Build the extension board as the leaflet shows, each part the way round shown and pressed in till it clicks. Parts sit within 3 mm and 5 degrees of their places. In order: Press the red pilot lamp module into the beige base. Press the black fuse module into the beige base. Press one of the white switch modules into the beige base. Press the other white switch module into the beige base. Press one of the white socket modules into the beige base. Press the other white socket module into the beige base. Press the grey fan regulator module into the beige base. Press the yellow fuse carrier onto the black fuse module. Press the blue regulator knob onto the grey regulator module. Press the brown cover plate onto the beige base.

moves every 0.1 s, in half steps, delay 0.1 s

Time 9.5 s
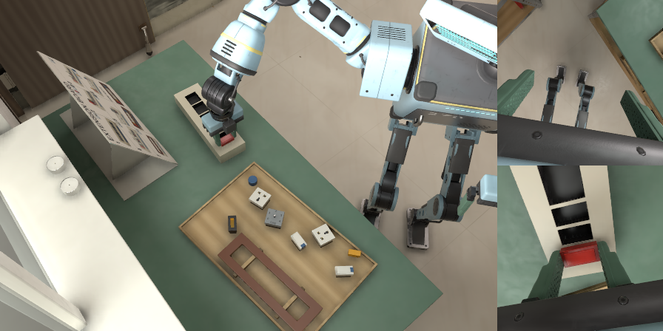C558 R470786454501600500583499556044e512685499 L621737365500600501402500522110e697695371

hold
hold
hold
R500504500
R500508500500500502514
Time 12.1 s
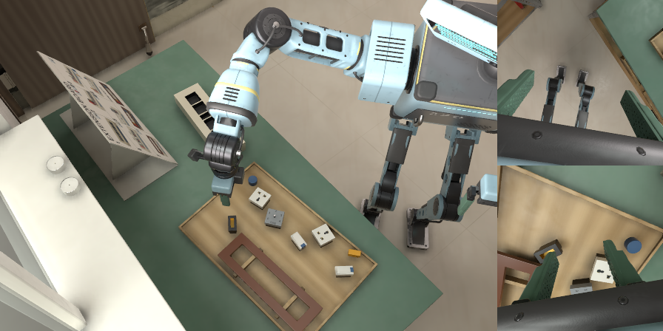C558 R475776398500600501511499599058e501697463 L621737365500600500402500522110e697695371

R507528436498476500500
R504532462498486500500
R502530486
R500516498
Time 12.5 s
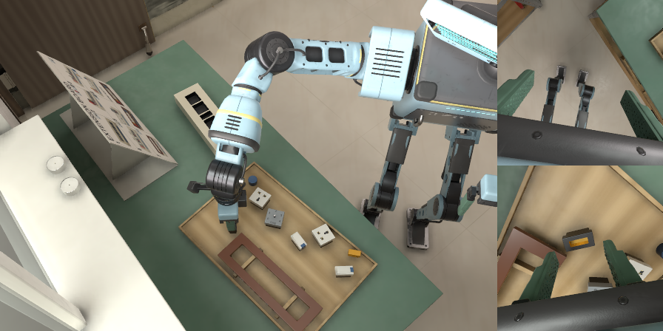C558 R476782387501600500496500600058e502700453 L621737365500600500402500522110e697695371

R500504500500500502500
R498500500
hold
hold
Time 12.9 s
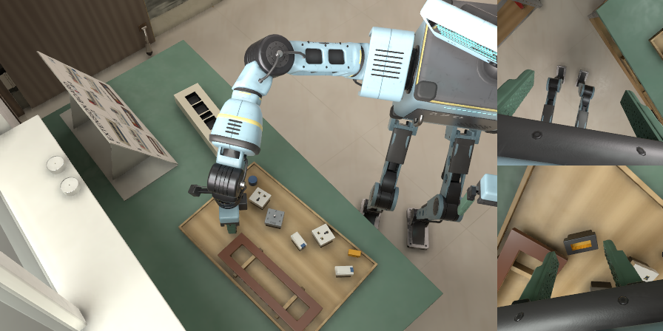C558 R476783387500600500496500600058e502700453 L621737365500600501402500522110e697695371

hold
R498512502
R497522504
R498528502
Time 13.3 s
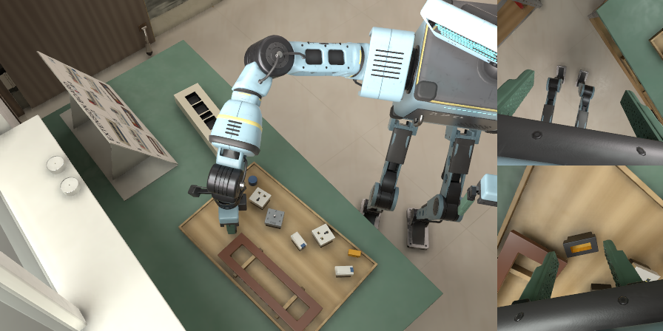C558 R475786387500600500496500600058e501701453 L621737365500600501402500522110e697695371

R500528500
R500520500
R500512500
hold
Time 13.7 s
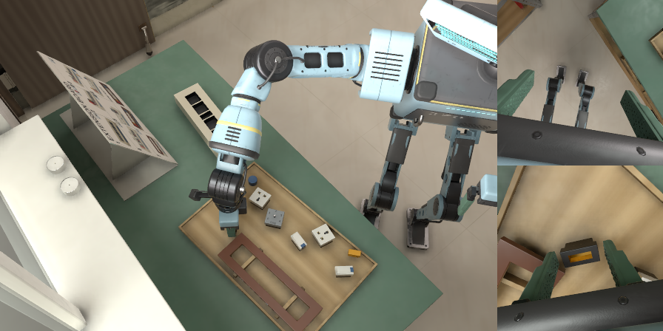C558 R475790387500600500496500600058e501703452 L621737365500600501402500522110e697695371

hold
R500500500500500500460
R500500500500500500460
R500500500500500500460
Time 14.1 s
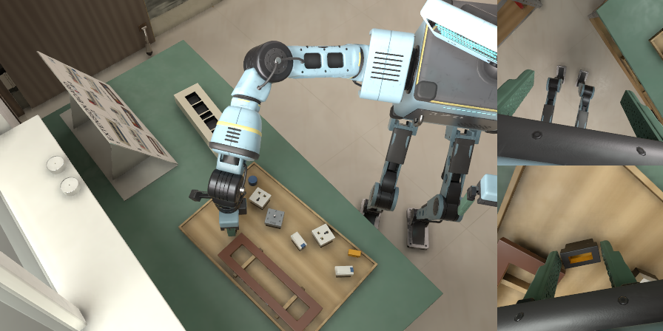C558 R475790387500600500496500600044e501703452 L621737365500600501402500522110e697695371

R500500500500500500490
R500498500500500500490
R500482500500500500490
R500464502
R500446510500504500500
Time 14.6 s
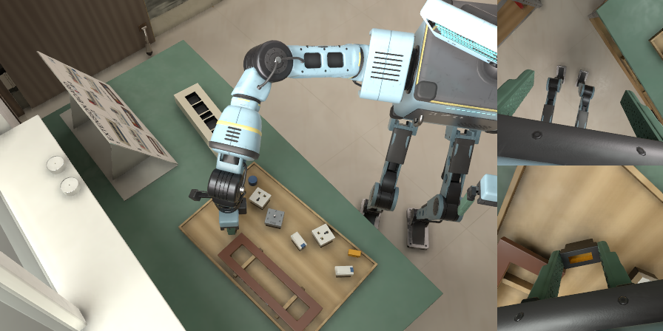C558 R475788387500600500496500600044e501702453 L621737365500600501402500522110e697695371

R499434520500510500500
R494434544500520500500
R490442569500530498500
R488458581500534498500
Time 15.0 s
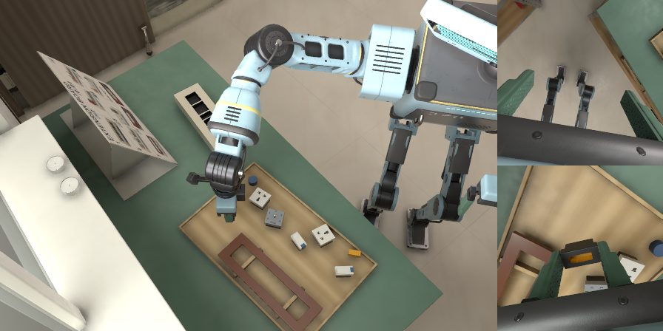C558 R475774394500600499507501600044e501697466 L621737365500600501402500522110e697695371

R487472585502534500500e501488579
R490482581502534500500e508484570
R490488580502536500500
R488494579502536500500
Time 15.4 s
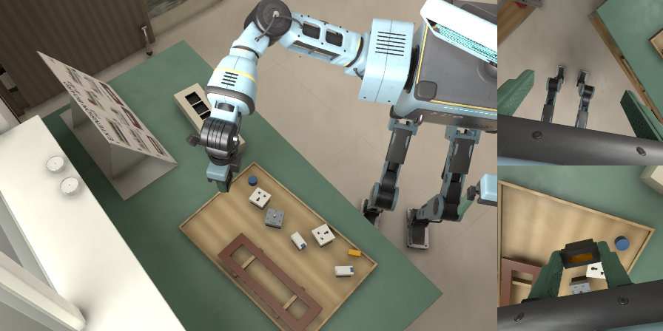C558 R472768412500600499533501594044e502694482 L621737365500600501402500522110e697695370

R488494579500536500500
R490496580500534500500
R488498579502534500500
R488502581502534500500
